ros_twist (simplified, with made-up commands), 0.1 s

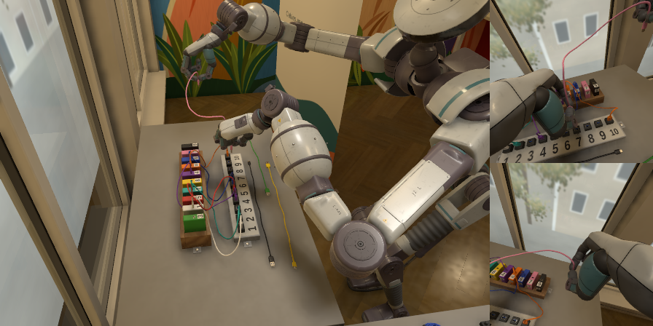R 792 -287 297, 9 31 -94, 99 -10 6, 0, tips 24 46 134, 28 66 136, 8 56 79. L 705 -63 164, 8 -36 -93, -100 -7 -6, 0, tips 24 -46 133, 28 -67 136, 9 -56 78. Base. Camera 811 942 880, -12 -78 -61, -99 15 0

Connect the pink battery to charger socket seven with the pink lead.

right_twist: {linear: {x: 0.042, y: 0.033, z: -0.139}, angular: {x: 0.17, y: 0.00, z: -0.18}}
right_gripper: {position: 0.000}
right_thumb: {thumb_x: 0.000, thumb_y: 0.000, thumb_z: 0.000}
right_index: {index_x: 0.000, index_y: 0.000, index_z: 0.000}
right_middle: {middle_x: 0.000, middle_y: 0.000, middle_z: 0.000}
left_twist: {linear: {x: -0.007, y: 0.069, z: -0.188}, angular: {x: -0.03, y: -0.05, z: 0.23}}
left_gripper: {position: 0.000}
left_thumb: {thumb_x: 0.000, thumb_y: 0.000, thumb_z: 0.000}
left_index: {index_x: 0.000, index_y: 0.000, index_z: 0.000}
left_middle: {middle_x: 0.000, middle_y: 0.000, middle_z: 0.000}
cmd_vel: {linear: {x: 0.000, y: 0.000}, angular: {z: 0.00}}
